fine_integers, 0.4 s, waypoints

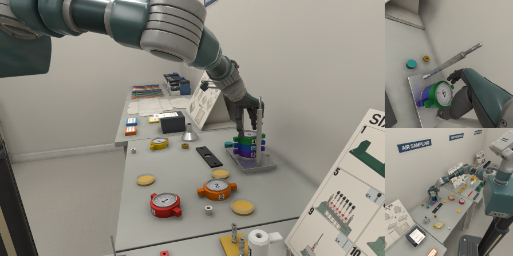R 607 -305 113, 3 -17 -98, 99 15 0, 75, tips 15 3 124, 24 94 126, 6 93 125, -10 43 56, -22 42 51. Base. Camera -11 -833 388, 56 77 -31, 80 -60 -5
60732,-30546,11253,19606,22752,-1744,7491,1474,337,12436,2369,9386,12596,611,9269,12520,-1004,4347,5568,-2199,4212,5085,0,0,0

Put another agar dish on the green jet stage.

57864,-29851,18912,16926,25171,-1047,8980,1478,-527,12435,2367,9914,12596,610,9851,12520,-994,3998,6279,-2119,3953,5784,-7,-3,-1
